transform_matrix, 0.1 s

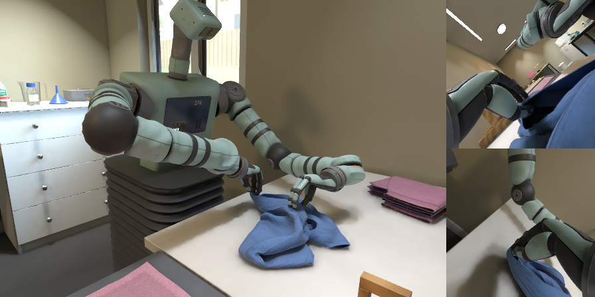R 386 38 42, 2 31 -95, 8 95 31, 0, tips 14 35 105, 18 42 105, 3 40 107. L 555 -24 71, -13 -69 -71, 12 70 -70, 15, tips 13 -23 104, 18 -51 105, 4 -52 105. Base. Camera 863 -608 366, -66 71 -23, 73 68 1
right matrix: -0.996 0.082 0.024 0.386 0.086 0.947 0.311 0.038 0.003 0.311 -0.950 0.042; gripper: 0.000; thumb: 0.014 0.035 0.105; index: 0.018 0.042 0.105; middle: 0.003 0.040 0.107
left matrix: -0.985 0.119 -0.126 0.555 0.173 0.701 -0.692 -0.024 0.006 -0.704 -0.711 0.071; gripper: 0.015; thumb: 0.013 -0.023 0.104; index: 0.018 -0.051 0.105; middle: 0.004 -0.052 0.105
base: 0.000 0.000 0.000

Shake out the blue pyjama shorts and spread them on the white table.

right matrix: -0.996 0.081 0.024 0.386 0.085 0.947 0.310 0.038 0.003 0.311 -0.951 0.042; thumb: 0.017 0.064 0.088; index: 0.015 0.022 0.095; middle: 0.005 0.027 0.099
left matrix: -0.985 0.119 -0.126 0.556 0.173 0.701 -0.692 -0.023 0.006 -0.703 -0.711 0.072; gripper: 0.008; thumb: 0.012 -0.027 0.104; index: 0.018 -0.045 0.105; middle: 0.004 -0.047 0.105
